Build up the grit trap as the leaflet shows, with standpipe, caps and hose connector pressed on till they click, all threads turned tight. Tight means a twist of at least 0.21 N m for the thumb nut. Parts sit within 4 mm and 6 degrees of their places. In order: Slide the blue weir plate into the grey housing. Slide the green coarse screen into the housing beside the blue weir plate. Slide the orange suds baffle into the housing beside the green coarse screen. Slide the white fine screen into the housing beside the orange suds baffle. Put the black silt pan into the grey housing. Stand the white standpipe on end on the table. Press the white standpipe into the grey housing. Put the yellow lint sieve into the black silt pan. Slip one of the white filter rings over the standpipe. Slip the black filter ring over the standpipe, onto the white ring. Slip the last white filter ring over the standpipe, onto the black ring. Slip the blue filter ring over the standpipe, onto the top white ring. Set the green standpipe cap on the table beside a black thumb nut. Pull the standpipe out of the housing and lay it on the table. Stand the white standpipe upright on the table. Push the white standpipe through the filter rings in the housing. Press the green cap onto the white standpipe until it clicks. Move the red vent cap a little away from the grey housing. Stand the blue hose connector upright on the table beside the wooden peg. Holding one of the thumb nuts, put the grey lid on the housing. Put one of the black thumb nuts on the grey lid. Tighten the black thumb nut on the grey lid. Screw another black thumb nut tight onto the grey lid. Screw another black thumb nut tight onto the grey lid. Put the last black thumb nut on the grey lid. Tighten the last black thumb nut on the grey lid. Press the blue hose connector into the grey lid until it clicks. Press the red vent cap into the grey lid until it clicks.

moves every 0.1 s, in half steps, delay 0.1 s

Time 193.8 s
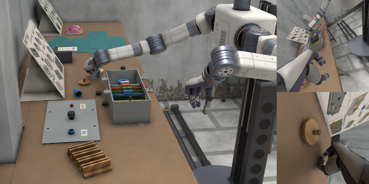C524 R443686728524571566406501534007t515529624i516557626m506545563r490543556l478542551e525642730 L554635527499600500544500410035t515478625i524429625m506428626r490460566l479461559e639600522

Rt499500500i500500501
Rt500498500i500502500
Rt500496500i499503499
Rt500490500i499514499m500500502r500499502l500499501
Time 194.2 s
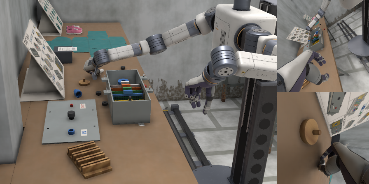C524 R442686728524571566406501534010t515527624i516558626m506545563r490543556l478542551e525642730 L554635527499600500544500410035t515478625i524429625m506428626r490460566l479461559e639600522

Rt500490500i499515499m500501504r500500504l500499504
Rt500497500i499510500m500499506r500499504l500499503
Rt500502500i500502500m500499504l501499505
Rm500497505r500497504l500500503
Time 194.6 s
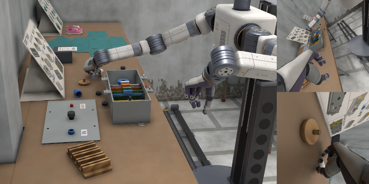C524 R442686728524571566406501534024t515519624i515572625m506544568r490542560l478540554e525642730 L554635527500600500544500410035t515478625i524429625m506428626r490460566l479461559e639600522

Rm500499504r500498504l500500503
Rr500499505l500500502
Rm500501502r500500502
Rm500501502r500500502
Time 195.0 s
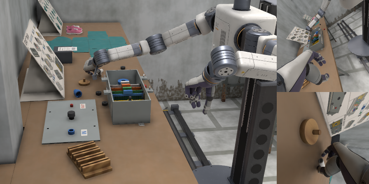C524 R442686728524571566406501534021t515522624i515571626m507543573r490540565l478540558e525642730 L554635527500600500544500410035t515478625i524429625m506428626r490460566l479461559e639600522

Rl501499501
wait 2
R501484504494500502500t500499500i500501500
R504470507484500506500e506492540
R507474518468500512500e518498567
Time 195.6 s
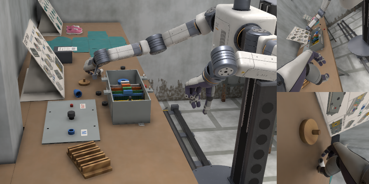C524 R443684729524573564406501534021t515522624i515572626m507544574r490540566l479539559e525641734 L554635527500600500544500410035t515478625i524429625m506428626r490460566l479461559e639600522

R509484526455500515500
R511490531449500518500
R512490529446502520500
R513492531446502520500
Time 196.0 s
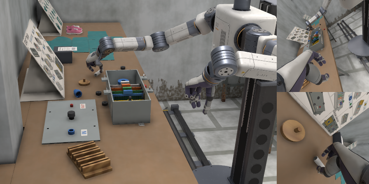C524 R444681733514592537406500534022t515521624i515572626m507544574r490540566l479539559e534643752 L554635527499600500544500410035t515478625i524429625m506428626r490460566l479461559e639600522

R512492532446500520500
R512494532446500520500
R512494532445500519500
R513496531446500517500
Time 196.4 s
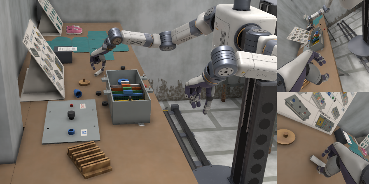C524 R446680738499600497406500534022t515521624i515572626m507544574r490540566l479539559e547646766 L554635527499600500544500410035t515478625i524429625m506428626r490460566l479461559e639600522

R513496531448500519500e563504551
R512498532446502520500e563504546
R511498531446502520500
R511500528449500518500
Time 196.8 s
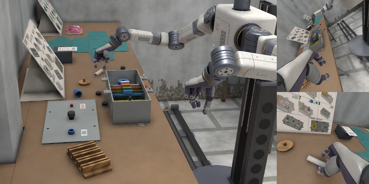C524 R448678743485590459406500534022t515521624i515572626m507544574r490540566l479539559e560647775 L554635527499600500544500410035t515478625i524429625m506428626r490460566l479461559e639600522

R509502526453500516500
R507510518466500513500
R504518510481500509500
R501514504
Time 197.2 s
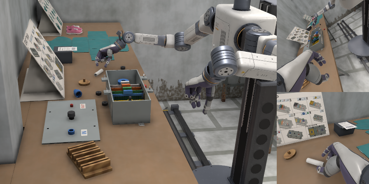C524 R450679747477572435406500534022t515521624i515572626m507544574r490540566l479539559e567651776 L555635527499600500544500410035t515478625i524429625m506428626r490460566l479461559e639600522

R501506502497500500500
hold
hold
hold
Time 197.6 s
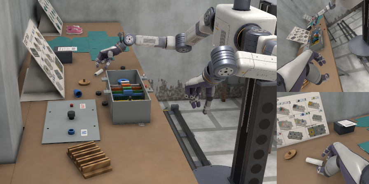C524 R450680747476571433406500534022t515521624i515572626m507544574r490540566l479539559e567652776 L554635527499600500544500410035t515478625i524429625m506428626r490460566l479461559e639600522

R499512496501502502500t500505500i500494500
R498524491
R498528489t500505500i500494500
R496524490t500505500i500494500
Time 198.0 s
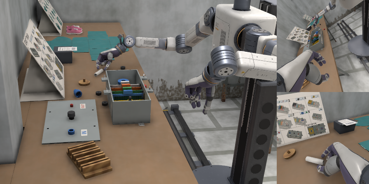C524 R450684746475571434406500535015t515526624i515567626m507544574r490540566l479539559e567653774 L554635527499600500544500410035t515478625i524429625m506428626r490460566l479461559e639600522

R498514494t500504500i500494500
Rt500504500i500494500
Rt500504500i501493500
Rt500501499i500497499
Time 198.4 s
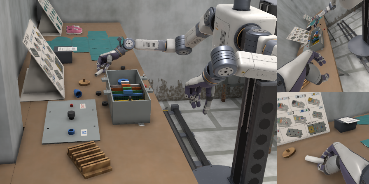C524 R449686745475571434406499535008t515529625i515561626m507544574r490540566l479539559e567654774 L554635527499600500544500410035t515478625i524429625m506428626r490460566l479461559e639600522

Rt500506498i501493497m500500499r500501499
Rt501512496i502488495m500500497r500500497l500500498
Rt501515496i502486495
Rm500500497r500500497l501500497
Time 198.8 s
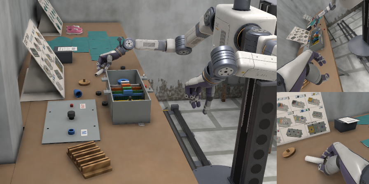C524 R449686745475571434406500535007t515530624i516559625m507544572r490540564l479539558e567654774 L554635527500600500544500410035t515478625i524429625m506428626r490460566l479461559e639600522

Rm500500497r500500497
Rm500500497r500500497l501501497
R500496500502500499500m500500497r500500497
R500480500506500498500
R499458496512498495500m500500497r500501497l500500498
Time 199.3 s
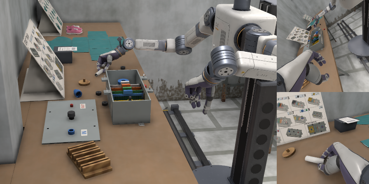C524 R449686745475571434406500535007t515530624i516560625m507544568r490540561l479540555e567654774 L554635527500600500544500410035t515478625i524429625m506428626r490460566l479461559e639600522

R496442490529494491500
R493436485545492485500t502514496m500500497l500500498
R491440484554490483500m500500497r499501498l500501498
R493448482554490483500
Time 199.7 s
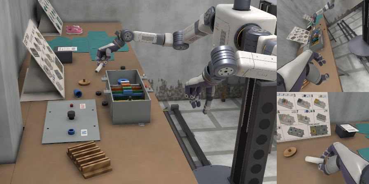C524 R449675744483584449405499531007t515530624i516560625m507544565r491541558l479540553e561647777 L555635527499600500544500410035t515478625i524429625m506428626r490460566l479461559e639600522

R494462481555490484500
R494476481555490484500m500501499r500502499l500501499
R494488481555490487500
R494496481555490487500
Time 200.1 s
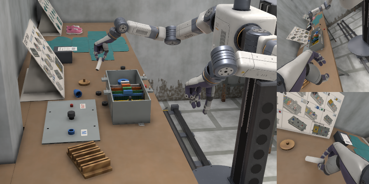C524 R448667741498600492403500523007t515530624i516560625m507545563r490542556l478541551e546639771 L554635527500600500544500410035t515478625i524429625m506428626r490460566l479461559e639600522

R494500481556490489500
R494502481556490489500
R496504480557490490500
R496504480556490491500
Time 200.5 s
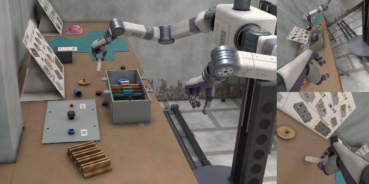C524 R447667739504596528401500517007t515530624i516560625m507545563r490543556l478542550e539637764 L554635527500600500544500410035t515478625i524429625m506428626r490460566l479461559e639600522

R497504481553490494500
R497506484549492495500
R498512489536494496500
R499516493521496497500
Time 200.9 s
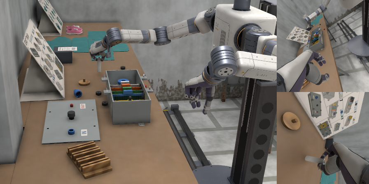C524 R446667736506575566400499509007t515530624i516560625m507545563r490543556l478542550e532637754 L554635527500600500544500410035t515478625i524429625m506428626r490460566l479461559e639600522

R499512498510498499500
hold
hold
hold
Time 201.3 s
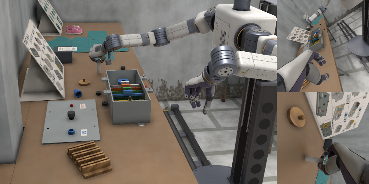C524 R446669736505570571400500508007t515530624i516560625m507545563r490543556l478542550e531638753 L554635527500600500543500410035t515478625i524429625m506428626r490460566l479461559e639600522

hold
R498506501
R496512501498500501500
R497512500
R500508500
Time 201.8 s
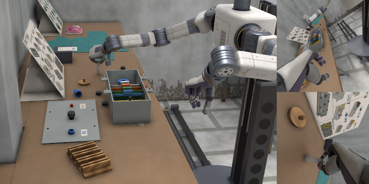C524 R446671736505571570400499508007t515530624i516560625m507545563r490543556l478542550e532638753 L554635527500600500544500410035t515478625i524429625m506428626r490460566l479461559e639600522

R500504500
R500502500
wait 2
Rt500507498i501493498
Rt499500500i500499500
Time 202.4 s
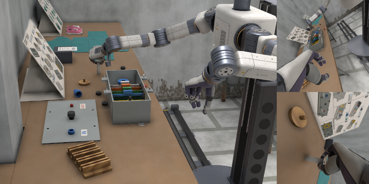C524 R446671736505571570400499508007t515530624i516560625m507545563r490543556l478542550e532639753 L554635527500600500544500410035t515478625i524429625m506428626r490460566l479461559e639600522

Rt500498500i500502500
Rt500496500i499504500
Rt501492500i500510500m500500502r500499502l500499501
Rt500492500i500510500m500497504r500497503l501498505
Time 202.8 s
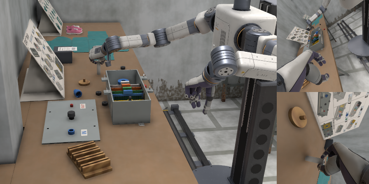C524 R446671736505571570400499508014t515526624i515565625m507545563r490543556l478542551e532639753 L554635527499600500544500410035t515478625i524429625m506428626r490460566l479461559e639600522

Rt500496500i500507500m499499505r500498506l500499504
Ri500502500m499500506r500499504l501498504
Rt500501500m500500506l500499504
Rm500500502r500500502l501499504
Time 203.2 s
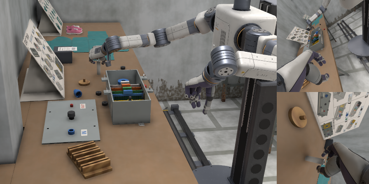C524 R446671736505571570400499508021t515521624i515572626m506544569r490540561l479539555e532639753 L554635527499600500544500410035t515478625i524429625m506428626r490460566l479461559e639600522

Rm500500502r500500502
Rm500500502r500500502
Rm500500502r500500502l500500501
Rm500500502r500500502
Rm500500502r500500502
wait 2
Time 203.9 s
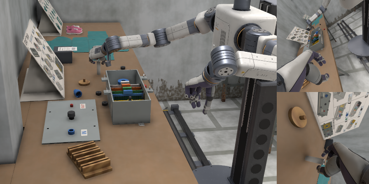C524 R446671736505571570400499508020t515522624i515571626m506543574r490540566l479539559e532639753 L554635527499600500544500410035t515478625i524429625m506428626r490460566l479461559e639600522

R500484500494498500500t500498500i500502500
R501468502487496500500
R502468506474492501500e512482535
R502478506460488500500
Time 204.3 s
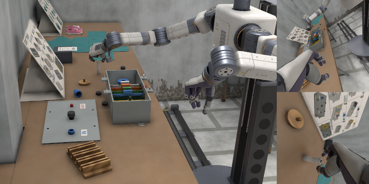C524 R446668736503576565400499506023t515521624i515573626m506543574r490540566l479539559e532638755 L554635527500600500544500410035t515478625i524429625m506428626r490460566l479461559e639600522

R504480510452486499500
R504482510449484499500
R502482509451484498500
R501484507451484498500
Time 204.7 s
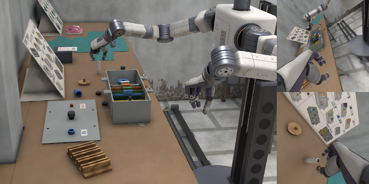C524 R446664737498593536400500495023t515520624i515573626m506543574r490540566l479539559e538635765 L554635527499600500544500410035t515478625i524429625m506428626r490460566l479461559e639600522

R499486508454486495500
R499488508459488496500
R501500507472492495500
R501512504485496497500
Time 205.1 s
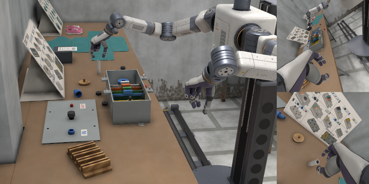C524 R446661737499600505401500485023t515520624i515573626m506543574r490540566l479539559e543634771 L554635527499600500544500410035t515478625i524429625m506428626r490460566l479461559e639600522

R500512500492498499500
hold
R500500500
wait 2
R500512500t500505500i500495500
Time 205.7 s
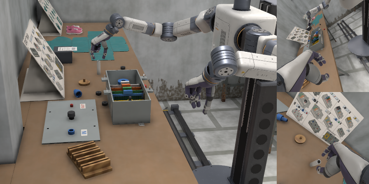C524 R447663737500600500401500483023t515520624i515573626m506543574r490540566l479539559e545635772 L554635527499600500544500410035t515478625i524429625m506428626r490460566l479461559e639600522

R499524498503500500500
R499530498t500505500i500494500
R500524500t500504500i500494500
R502516499t500504500i500494500
